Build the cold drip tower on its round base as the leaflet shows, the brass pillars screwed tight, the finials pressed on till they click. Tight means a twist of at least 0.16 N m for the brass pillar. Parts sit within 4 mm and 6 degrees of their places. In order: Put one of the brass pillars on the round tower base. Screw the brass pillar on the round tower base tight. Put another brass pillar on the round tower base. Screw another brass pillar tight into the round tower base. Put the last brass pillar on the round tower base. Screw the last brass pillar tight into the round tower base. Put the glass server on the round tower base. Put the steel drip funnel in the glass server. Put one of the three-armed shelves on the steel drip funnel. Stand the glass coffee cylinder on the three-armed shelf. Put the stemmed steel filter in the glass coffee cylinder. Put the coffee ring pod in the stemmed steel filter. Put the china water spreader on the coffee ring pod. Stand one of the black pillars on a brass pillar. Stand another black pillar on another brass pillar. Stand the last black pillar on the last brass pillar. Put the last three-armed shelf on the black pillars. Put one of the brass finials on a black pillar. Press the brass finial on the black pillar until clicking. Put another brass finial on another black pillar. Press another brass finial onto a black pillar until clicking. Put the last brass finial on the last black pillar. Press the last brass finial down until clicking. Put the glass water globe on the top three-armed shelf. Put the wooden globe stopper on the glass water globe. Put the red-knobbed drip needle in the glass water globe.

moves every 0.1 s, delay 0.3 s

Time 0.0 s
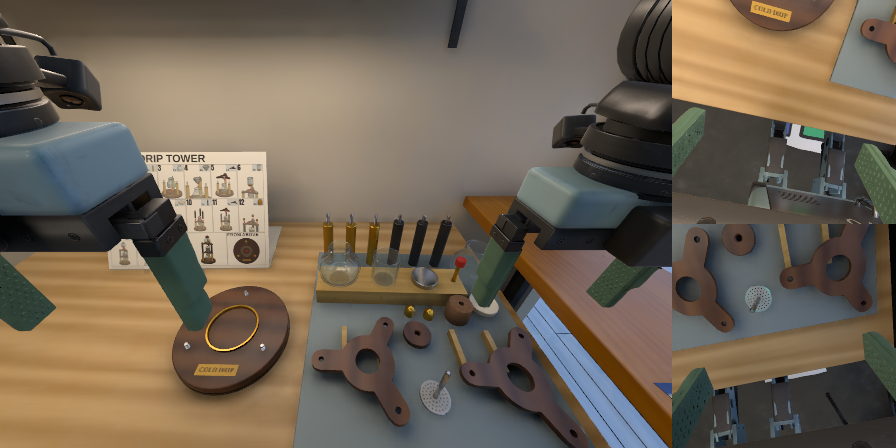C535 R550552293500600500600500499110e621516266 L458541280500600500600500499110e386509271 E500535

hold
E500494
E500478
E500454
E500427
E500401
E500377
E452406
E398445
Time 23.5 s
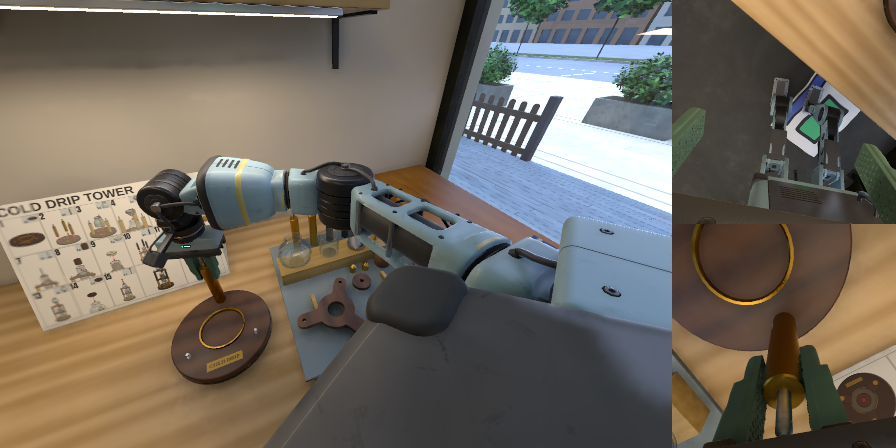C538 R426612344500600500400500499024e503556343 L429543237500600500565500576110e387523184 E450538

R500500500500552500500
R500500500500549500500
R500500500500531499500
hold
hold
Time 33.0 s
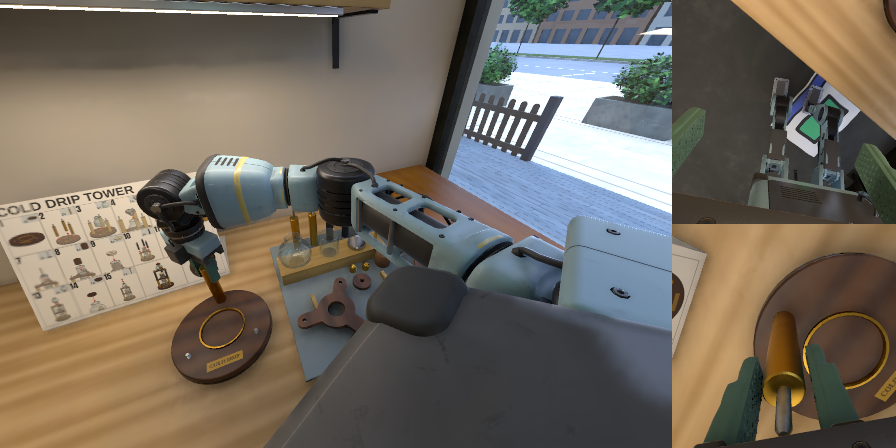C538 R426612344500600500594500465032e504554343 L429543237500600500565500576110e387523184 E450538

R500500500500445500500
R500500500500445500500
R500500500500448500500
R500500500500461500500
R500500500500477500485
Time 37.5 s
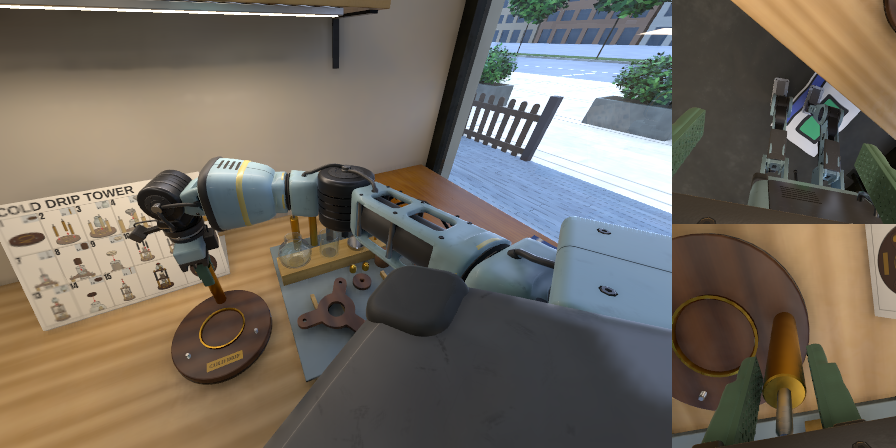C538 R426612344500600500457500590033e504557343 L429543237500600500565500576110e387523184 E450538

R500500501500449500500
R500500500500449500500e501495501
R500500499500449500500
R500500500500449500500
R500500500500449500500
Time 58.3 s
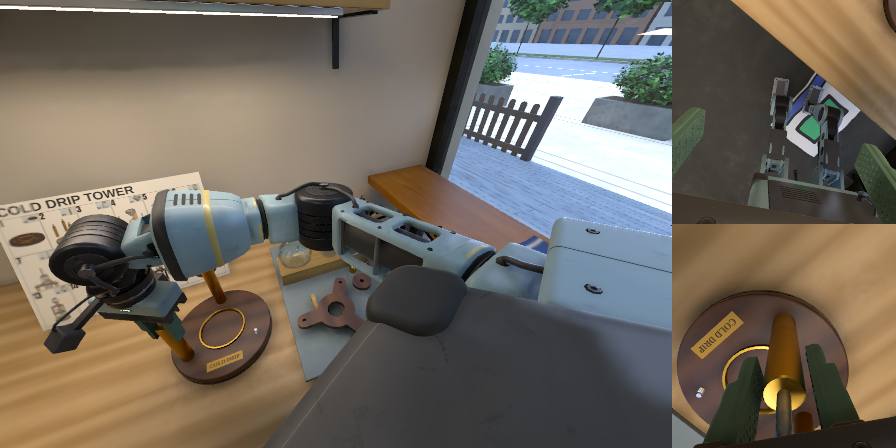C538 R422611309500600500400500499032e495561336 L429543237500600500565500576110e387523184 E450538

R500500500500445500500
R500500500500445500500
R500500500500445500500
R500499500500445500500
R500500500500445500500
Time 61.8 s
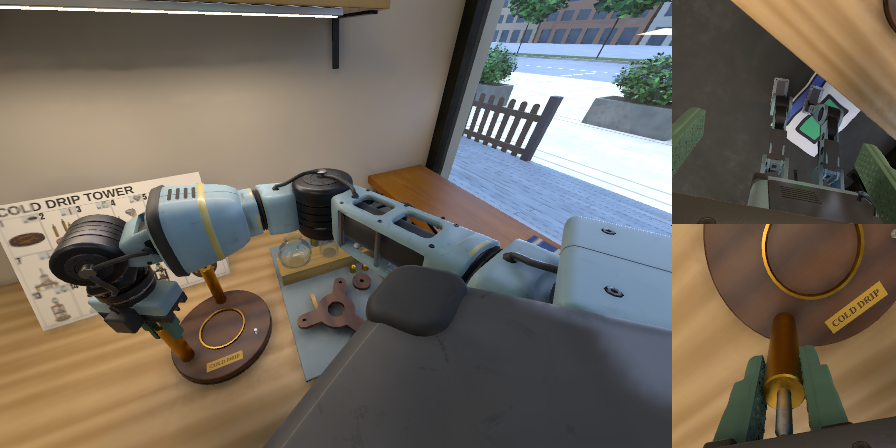C538 R422612310500600500598500483024e494556336 L429543237500600500565500576110e387523184 E450538

R500500499500552501500e500499501
R499500499500552500500
R499500499500553500500
R500500499500553501500
R500500499500552501500
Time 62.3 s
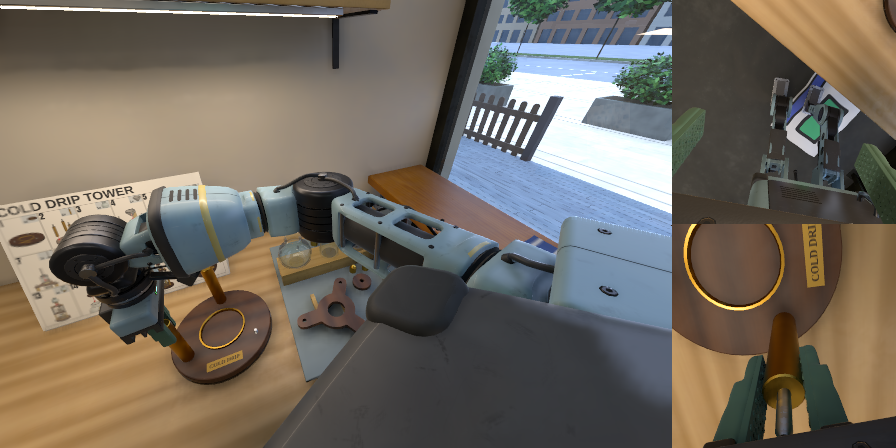C538 R422611309500600500538500408024e495556336 L429543237500600500565500576110e387523184 E450538

R499500500500552500500
R499500500500552500500
R500500500500552500500
R500500500500552500500
R500500500500553500500
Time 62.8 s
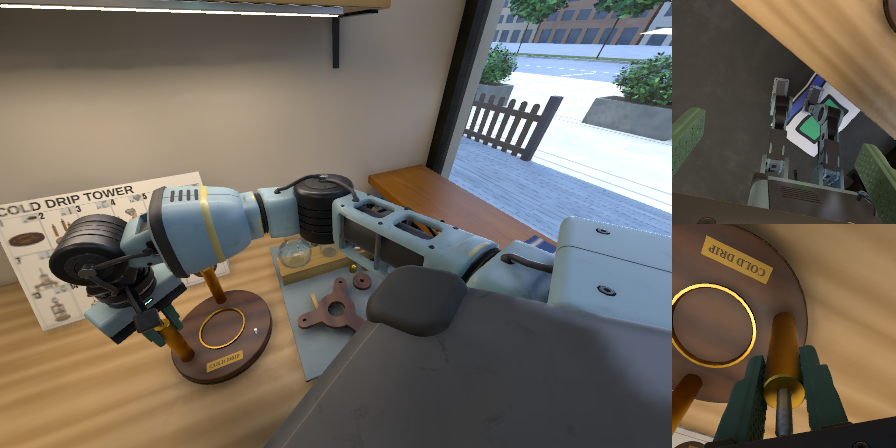C538 R422611309500600500443500418024e495558336 L429542237500600500565500576110e387523184 E450538

R500500500500553500500
R500500500500552500500
R500500500500552500500
R500500500500552500500
R500500500500549500500
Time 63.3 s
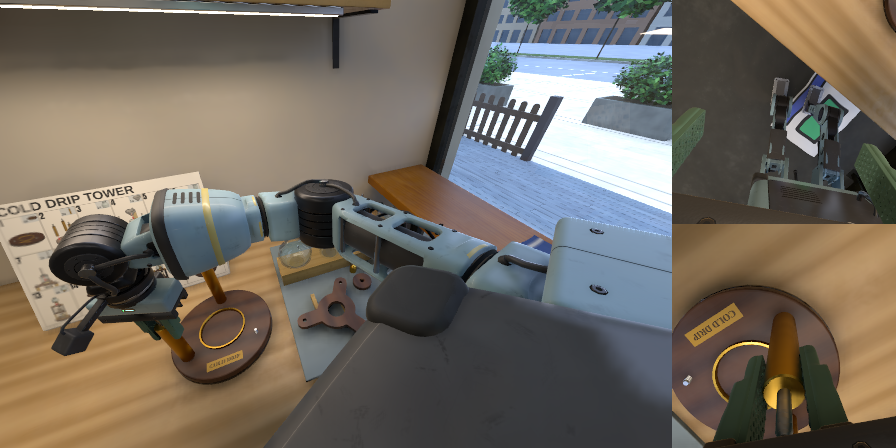C538 R422611309500600500400500504024e495560336 L429542237500600500565500576110e387523184 E450538

R500500500500530500500
R500500500500511500500
hold
hold
R500500500500492500510
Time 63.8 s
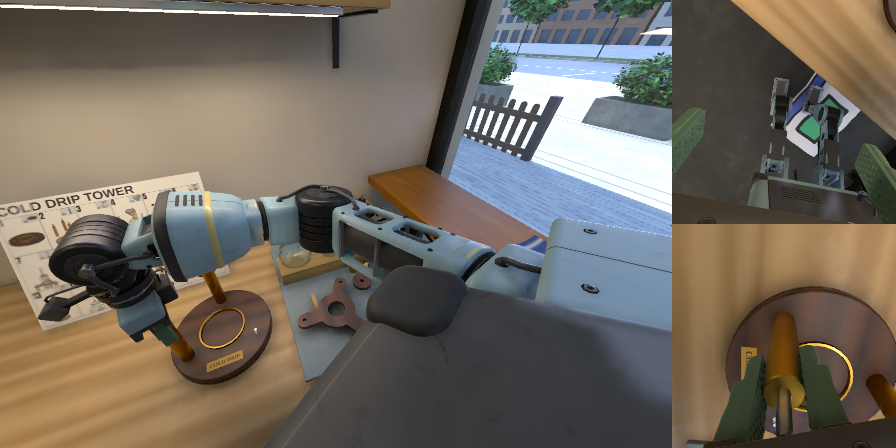C538 R422611309500600500437500578024e495562335 L429542237500600500565500576110e387523184 E450538

R500500500500482500508
R500500500500466500500
R500500500500452500500
R500500500500446500500
R500500500500446500500
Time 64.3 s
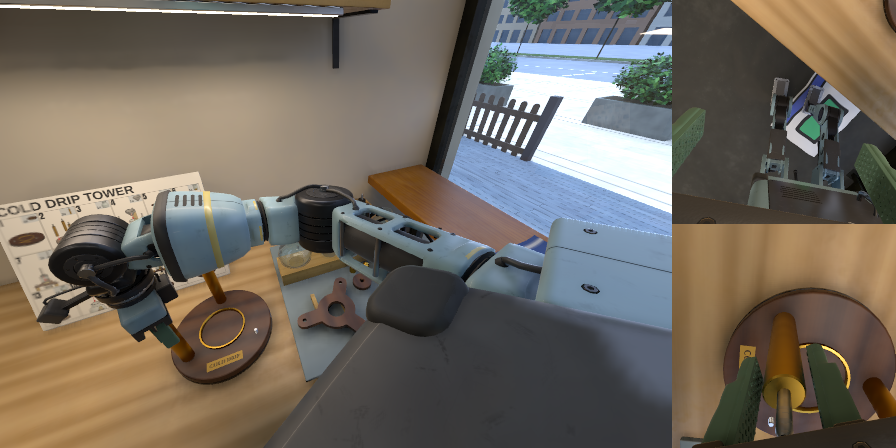C538 R422611309500600500429500570032e495562335 L429542237500600500565500576110e387523184 E450538

R500500500500445500500
R500500500500445500500
R500500500500445500500
R500500500500445500500
R500499500500445500500
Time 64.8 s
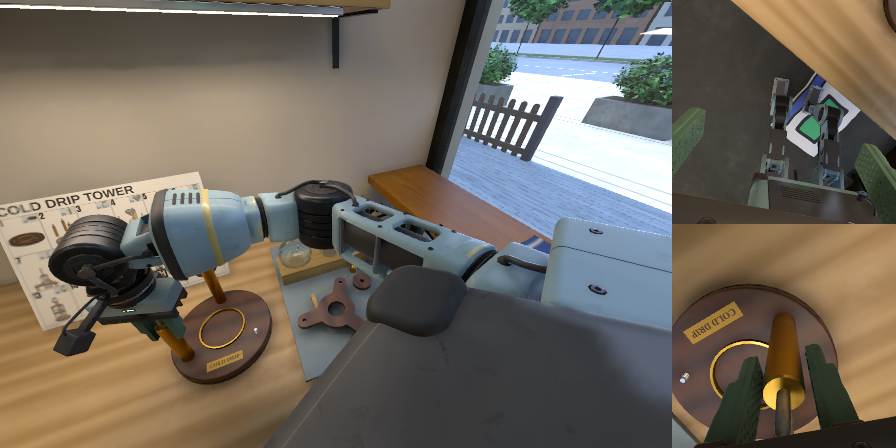C538 R422612309500600500402500480032e495560336 L429542237500600500565500576110e387523184 E450538

R500499500500445500500
R500500500500446500500
R500501500500445500500
R500500500500445500500
R500500500500446500500
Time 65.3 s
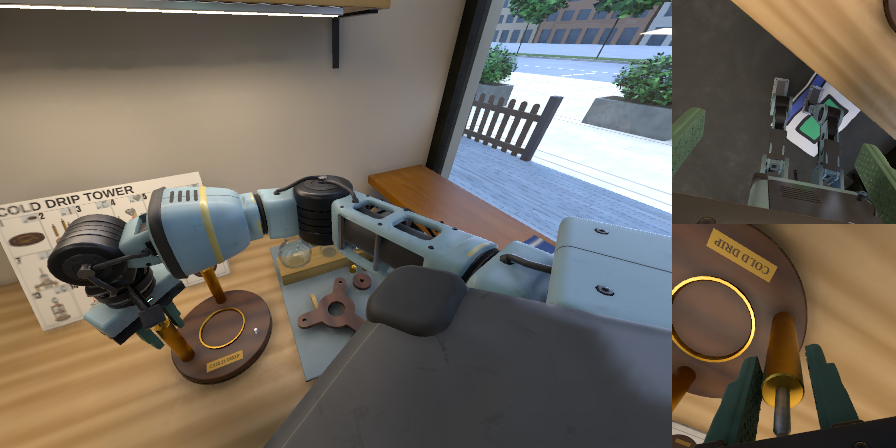C538 R422611309500600500469500405032e494558336 L429542237500600500565500576110e387523184 E450538

R500500500500446500500
R500500500500445500500
R500500500500445500500
R500500500500445500500
R500500500500445500500e500494500
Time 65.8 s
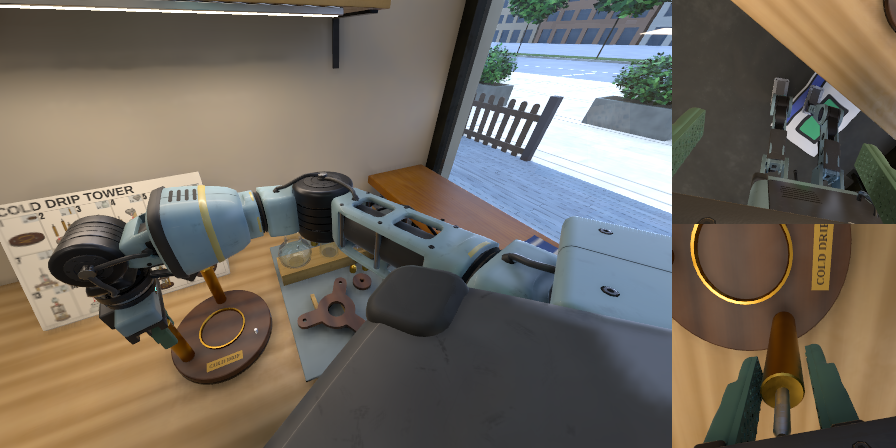C538 R422612309500600500566501425032e495557336 L429542237500600500565500576110e387523184 E450538

R500500500500445500500
R500500500500445500500
R500501500500445499500
R500499500500446500500
R500499500500446500500
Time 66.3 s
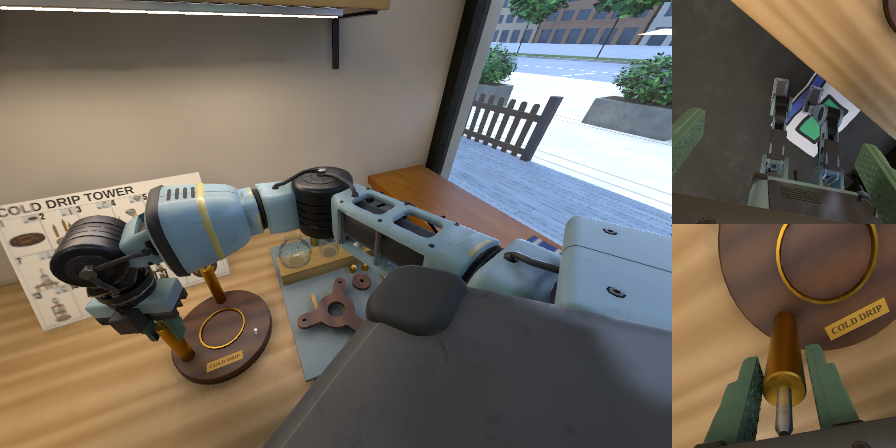C538 R421612309499600500598501521032e495555337 L429543237500600500565500576110e387523184 E450538

R500500500500445500500
R500500500500447500500
R500500500500461500500
R500500500500477500485
R500500500500496500500
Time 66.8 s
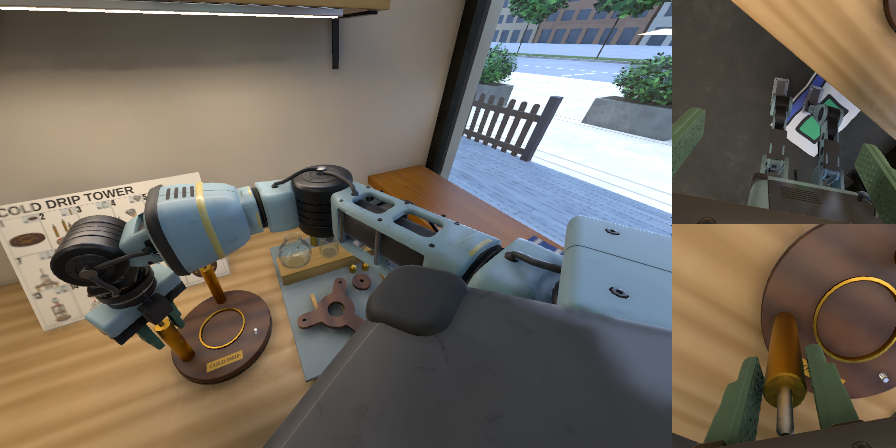C538 R422612309499600500531500595032e494554337 L429543237500600500565500576110e387523184 E450538

R500500500500514500500
R500500499500532500500
R500500499500546500500
R500500499500551500500
R500500499500552500504
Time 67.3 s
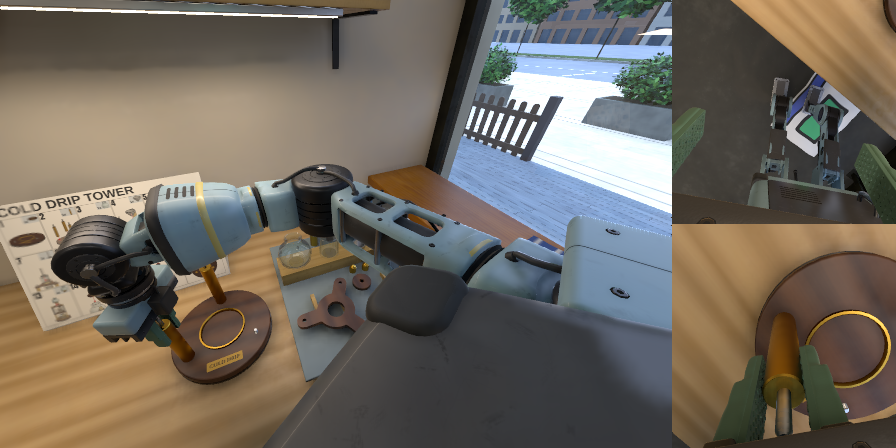C538 R422612310499600500502500600024e495554337 L429543237500600500565500576110e387523184 E450538

R500500499500552500500
R500500499500552500500
R500500499500552500500
R500500499500552500500e500499500
R500500499500552500500
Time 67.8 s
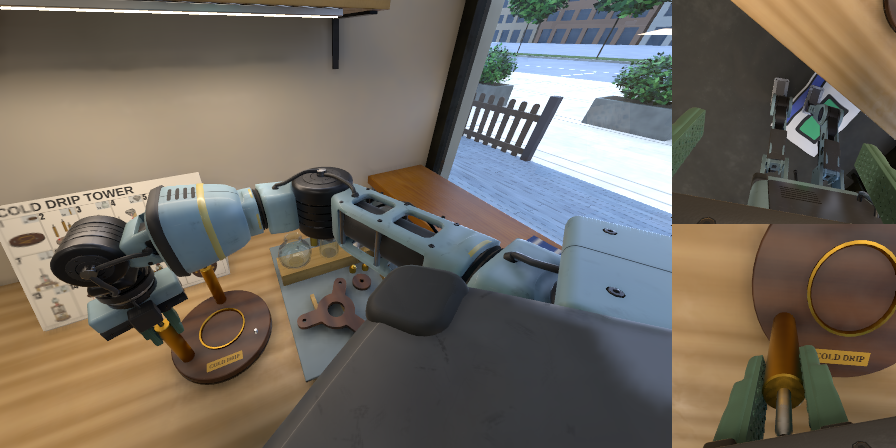C538 R422612310499600500582500557024e494555336 L429543237500600500565500576110e387523184 E450538

R500500499500552500500
R500500499499552500500
R500500499500553500500
R500500499500552500500
R500500499500552500500
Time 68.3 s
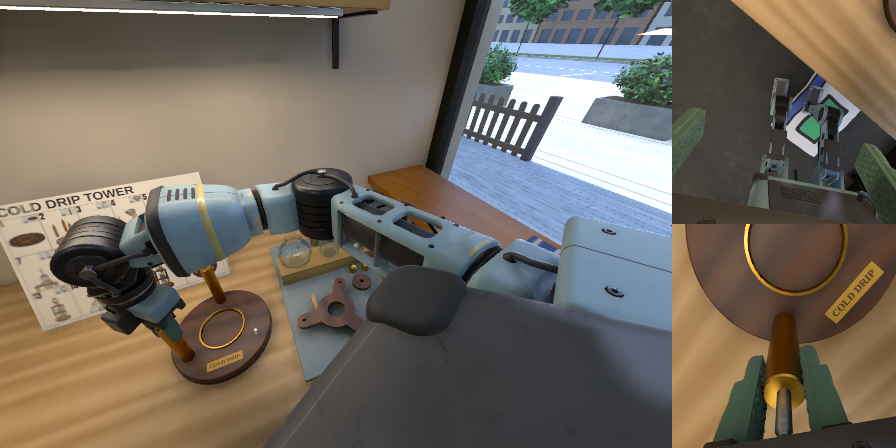C538 R422612310500600500593500462024e494556336 L429543237500600500565500576110e387523184 E450538

R500500499500552500500
R500500499500552501500
R499500499500552501500
R499500499500552500500
R500500499500552500500
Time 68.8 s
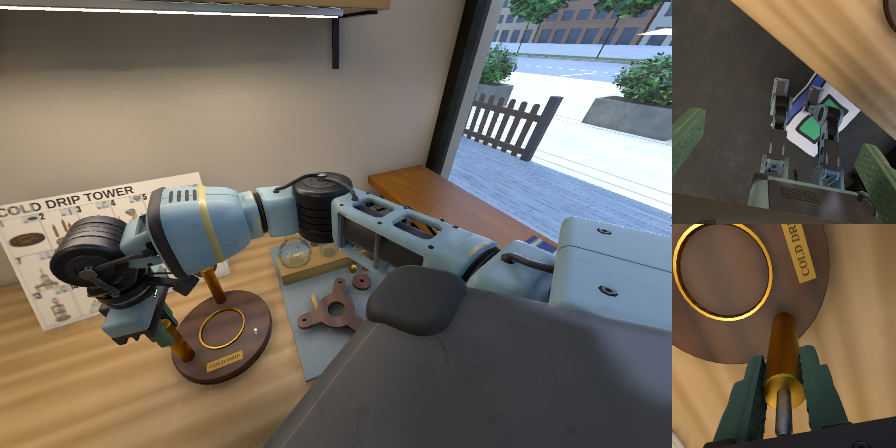C538 R422612310500600500519500402024e494557336 L429543237500600500565500576110e387523184 E450538

R500500499500552500500
R500500500500552500500
R500500500500552500500
R500500500500553500500
R500500500500553500500e500501500
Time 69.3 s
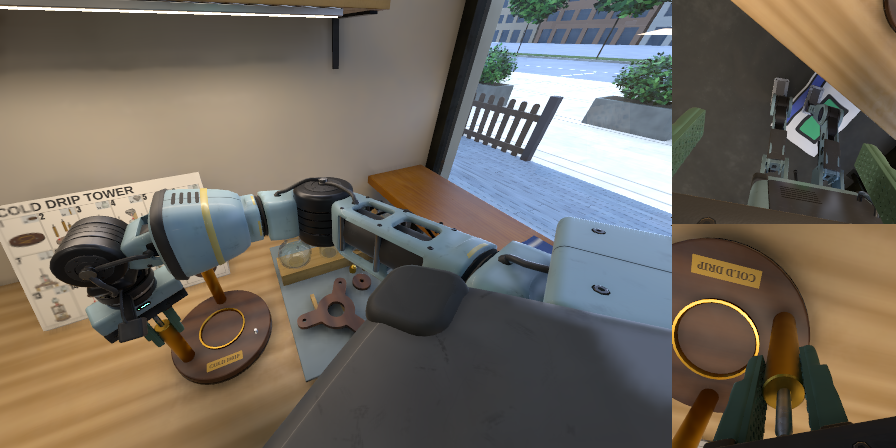C538 R422612310500600500428500431024e495559336 L429543237500600500565500576110e387523184 E450538

R500500500500552500500
R500500500500552500500
R500500500500552500500
R500500500500549500500
R500500500500530500500
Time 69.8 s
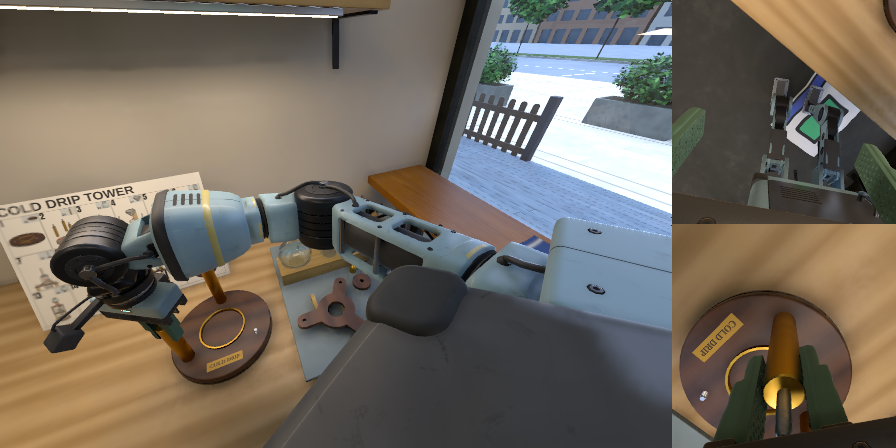C538 R422612310500600500403500523024e495561336 L429543237500600500565500576110e387523184 E450538

R500500500500510500500
hold
hold
R500500500500492500510
R500500500500482500508
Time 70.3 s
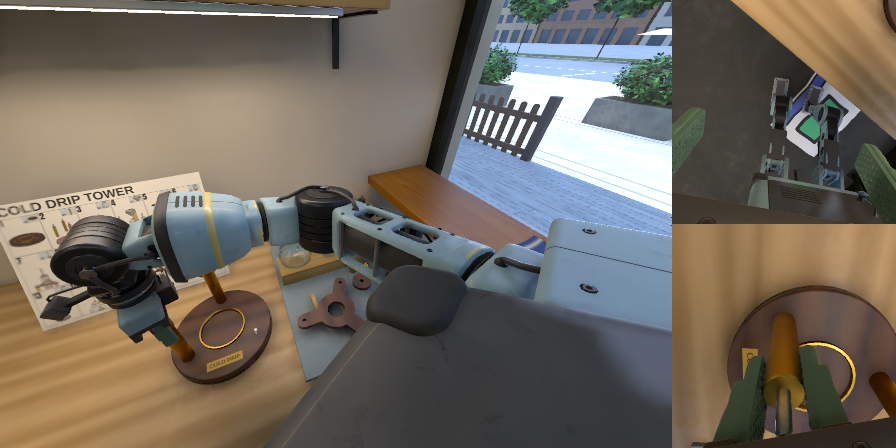C538 R422612310500600500438500579024e495562335 L429543237500600500565500576110e387523184 E450538

R500500500500467500500
R500500500500453500500
R500500500500446500500
R500500500500445500500
R500500500500445501500
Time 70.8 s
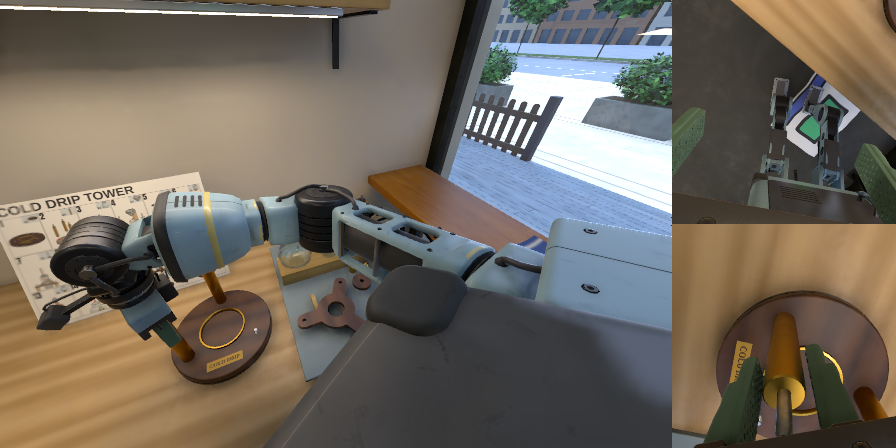C538 R422612310500600500419500558032e495562335 L429543237500600500565500576110e387523184 E450538

R500500500500445501500
R500500500500446500500
R500500500500446500500
R500499500500445500500
R500499500500445500500
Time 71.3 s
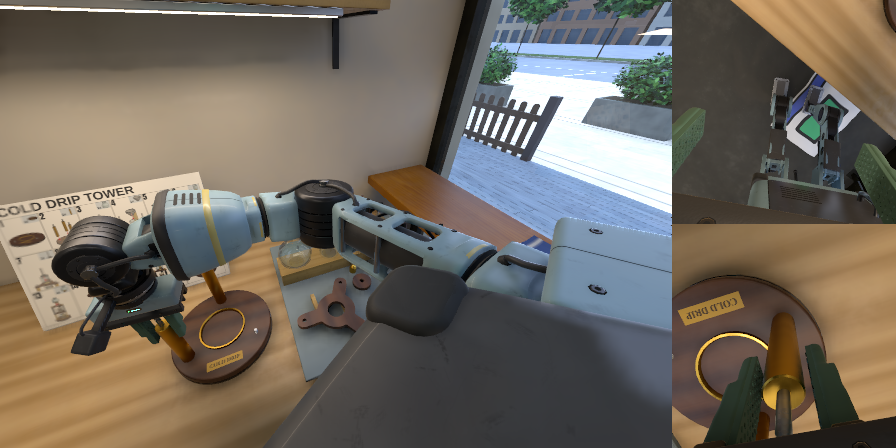C538 R422612309499600500409499459032e495560336 L429543237500600500565500576110e387523184 E450538

R500500500500445500500
R500501500500445500500
R500500500500445500500
R500500500500445500500
R500500500500446500500
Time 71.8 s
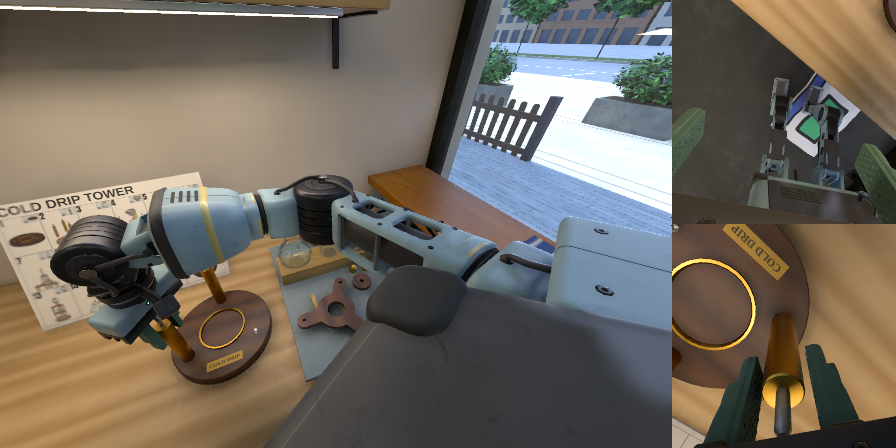C538 R422612309500600500490500401032e495558336 L429543237500600500565500576110e387523184 E450538

R500500500500446500500
R500500500500445500500
R500500500500445500500
R500500500500445500500
R500500500500445500500
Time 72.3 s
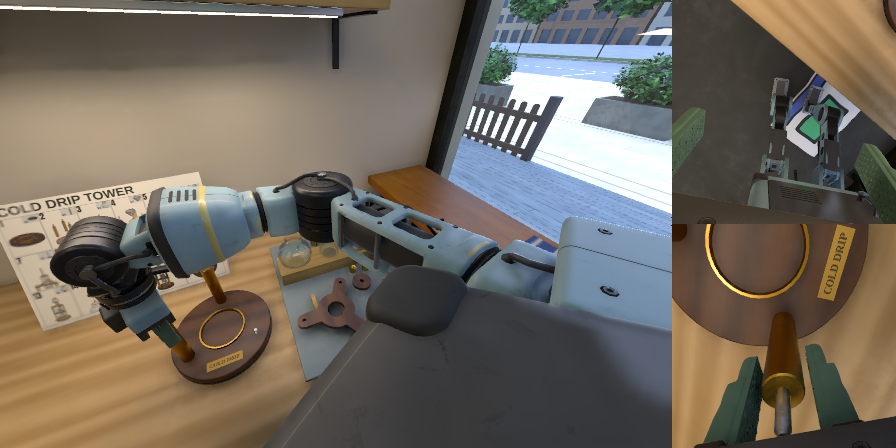C538 R422612309500600500581500441032e494557336 L429543237500600500565500576110e387523184 E450538

R500500500500446500500
R500500500500446500500
R500500500500445500500
R500500500500445500500
R500500500500445500500
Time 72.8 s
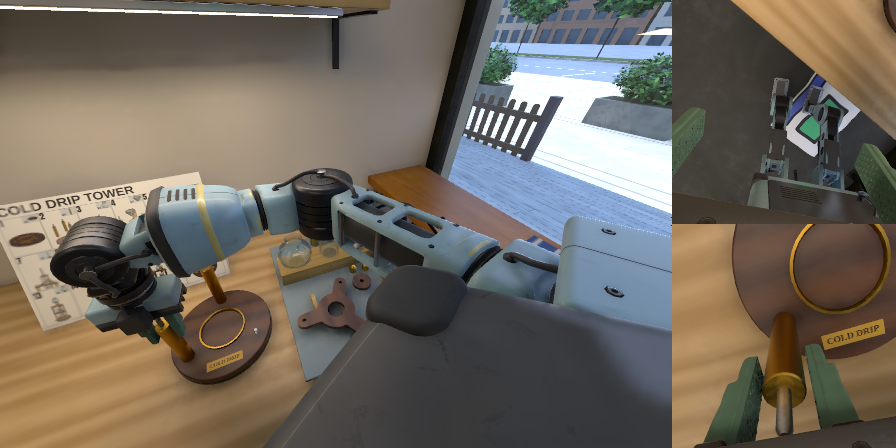C538 R422612309499600500591500541032e494555336 L429543237500600500565500576110e387523184 E450538

R500500500500448500500
R500499500500461500500
R500499500500477500484
R500500500500496500500
R500501500500514500500e499497500
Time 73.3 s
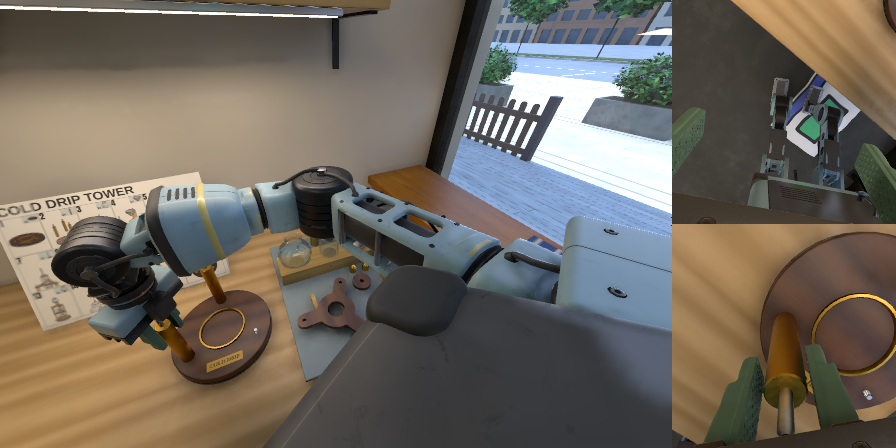C538 R422612309499600500512500599032e495555337 L429543237500600500565500576110e387523184 E450538

R500501499500532500500
R500501499500546500500
R500501499500551500500
R500501499500552500500
R500501499500552500500
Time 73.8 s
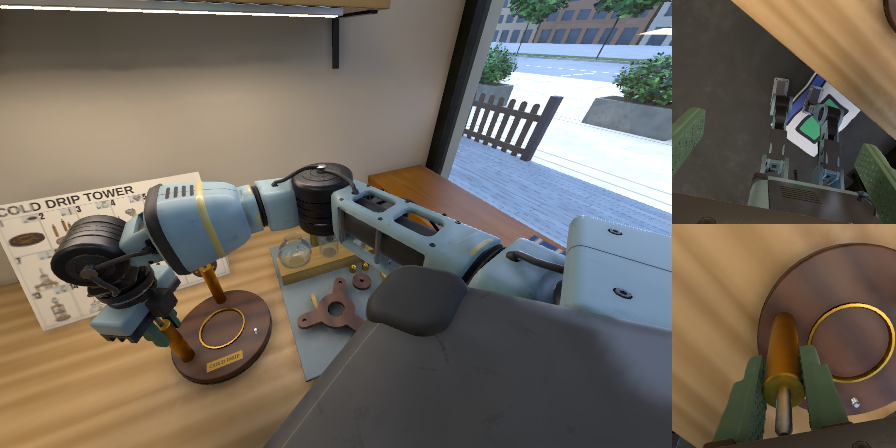C538 R422612310499600500517500599024e495553337 L429543237500600500565500576110e387523184 E450538

R500501499500552500500
R500501499499552500500
R500501499499553500500
R500501499499553500500
R500501499499552500500
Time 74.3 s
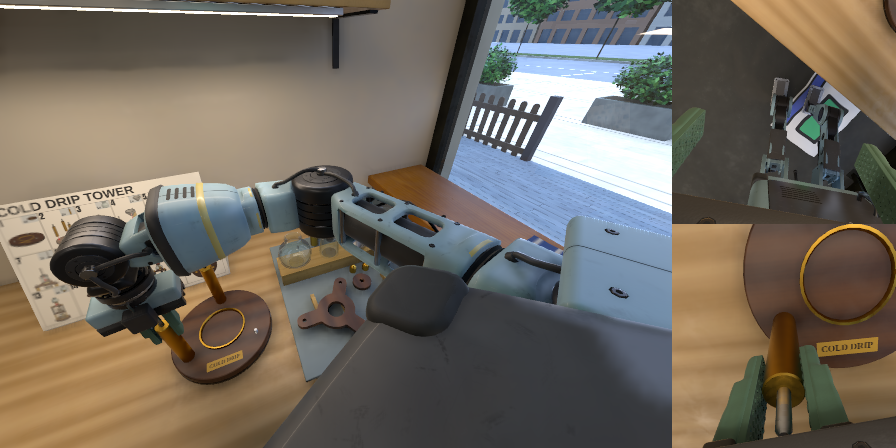C538 R422612310499600500592500540024e495555336 L429543237500600500565500576110e387523184 E450538

R500501499499552500500
R500501499500552500500
R500501499500552500500
R500501499500552500500
R500501499500552500500
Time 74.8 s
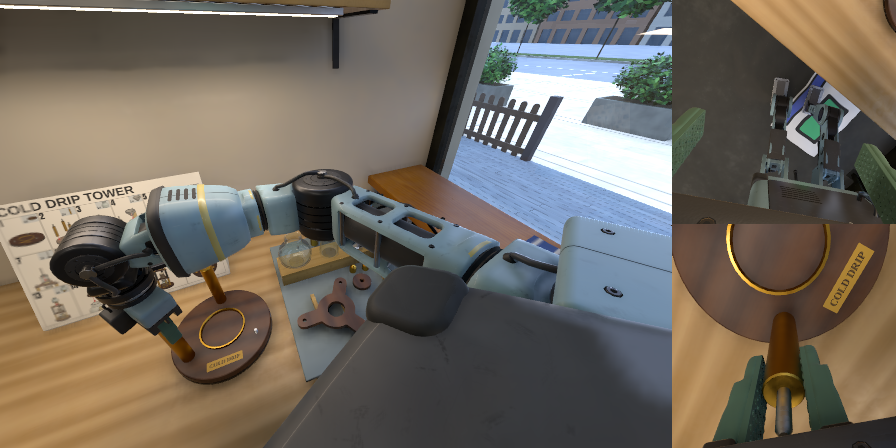C538 R422612310500600500583500444024e494556336 L429543237500600500565500576110e387523184 E450538

R500501499500553501500
R500501499500552501500
R500501499500552500500e500500500
R500501499500552500500
R500501499500552500500
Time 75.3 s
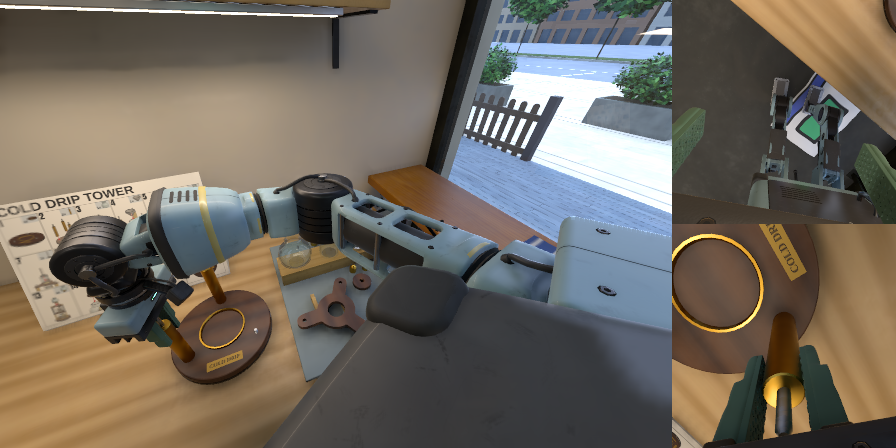C538 R422612309500600500498500400024e495558336 L429543237500600500565500576110e387523184 E450538

R500501500500552500500
R500501499500552500500
R500501499500552500500
R500501500500553500500
R500501500500553500500
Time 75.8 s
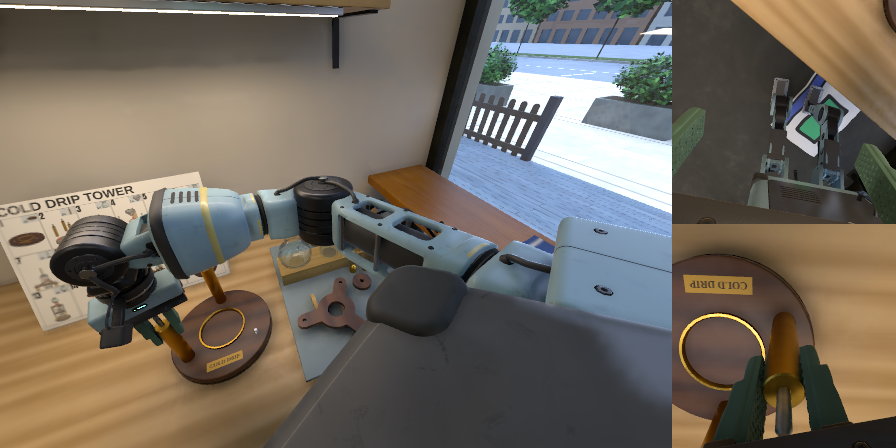C538 R422612309500600500415500447024e495559336 L429542237500600500565500576110e387523184 E450538

R500501500500552500500
R500501500500552500500
R500501500500549500500
R500501500500530500500
R500500500500510500500
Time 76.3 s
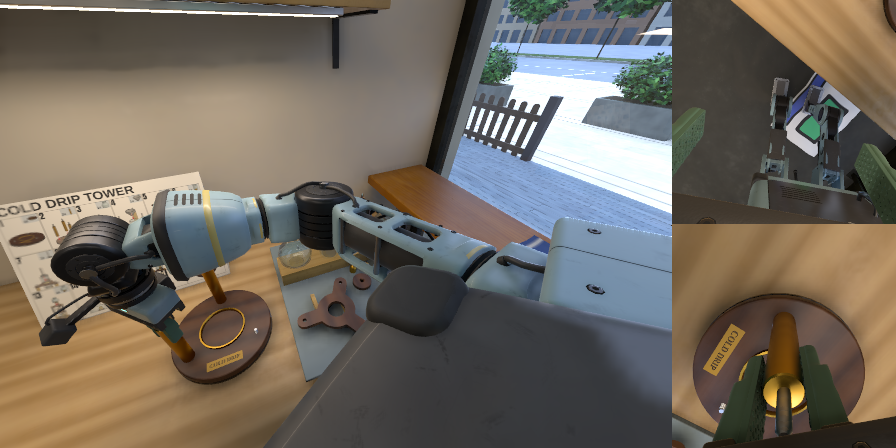C538 R422612310500600500410500543024e495561336 L429542237500600500565500576110e387523184 E450538

hold
hold
R500500500500492500510
R500500500500482500508
R499500500500467500500
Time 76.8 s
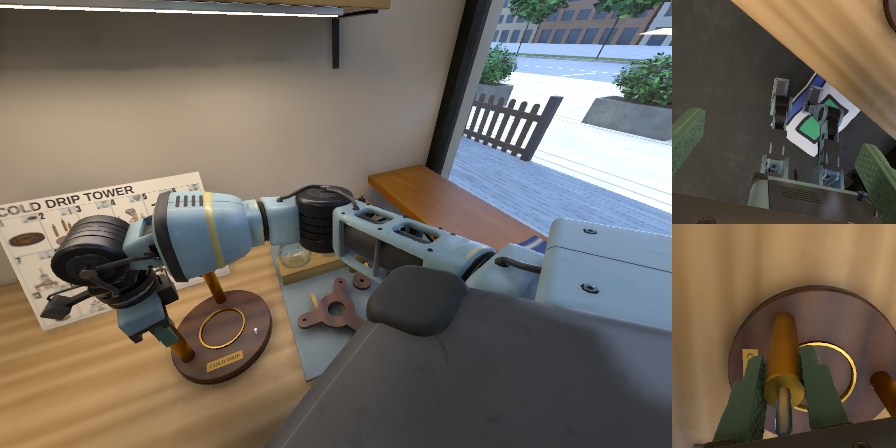C538 R422612309500600500439500579024e495562335 L429542237500600500565500576110e387523184 E450538

R499500500500453500500
R500500500500446500500
R500500500500445500500
R500500500500445500500
R500500500500445501500
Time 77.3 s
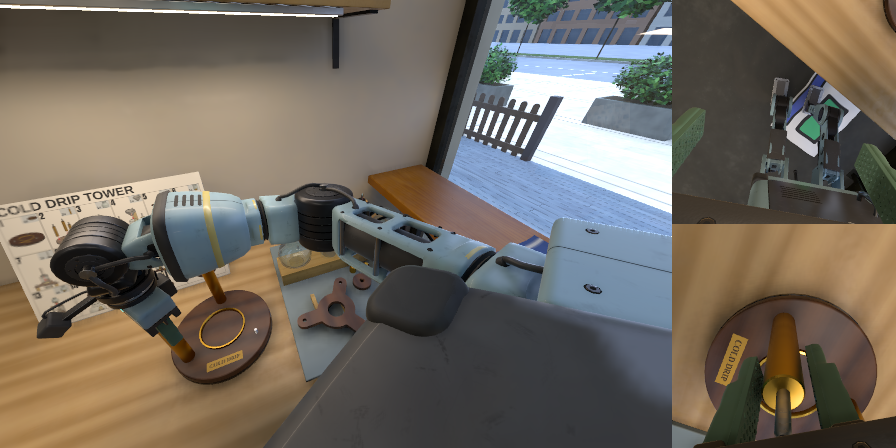C538 R422612309500600500409500542032e495561335 L429542237500600500565500576110e387523184 E450538

R500500500500445501500
R500500500500446500500
R500500500500446500500
R500500500500445500500
R500500500500445500500
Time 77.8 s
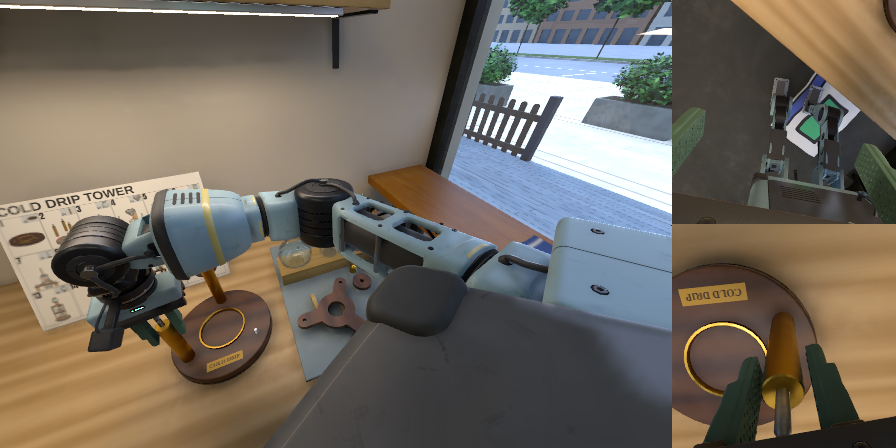C538 R422612309499600500419499441032e495559336 L429542237500600500565500576110e387523184 E450538

R500500500500445500500
R500500500500445500500
R500500500500445500500
R500500500500445500500
R500500500500446500500e501494501
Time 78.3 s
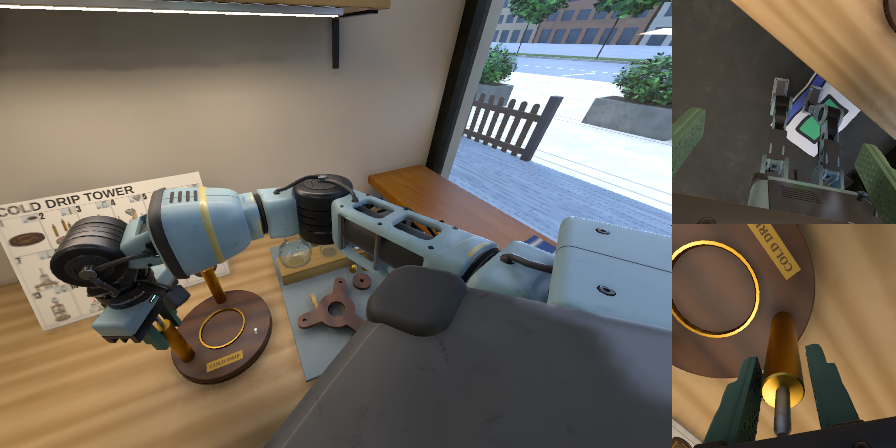C538 R422612309500600500510500400032e494558336 L429542237500600500565500576110e387523184 E450538

R500500500500446500500
R500500500500445500500
R500500500500445500500
R500500500500445500500
R500500500500445500500
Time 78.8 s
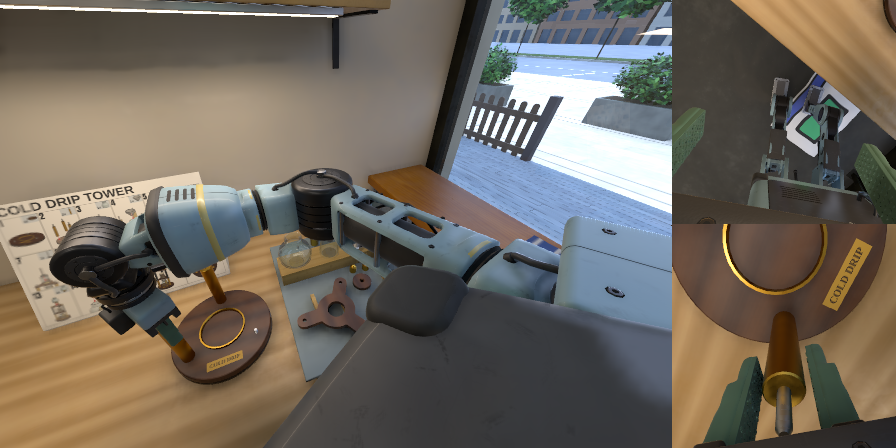C538 R422612309500600500591500458032e494555336 L429542237500600500565500576110e387523184 E450538

R500500500500446500500
R500500500500446500500
R500500500500445500500
R500500500500445500500
R500500500500448500500
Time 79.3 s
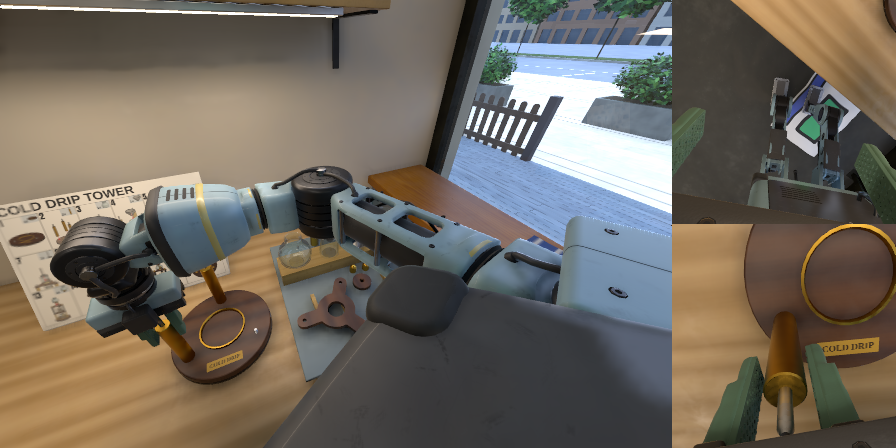C538 R422612309499600500581500558032e494555336 L429543237500600500565500576110e387523184 E450538

R500500500500461500500
R500500500500477500484
R500500500500496500500
R500500500500514500500
R500500499500532500500
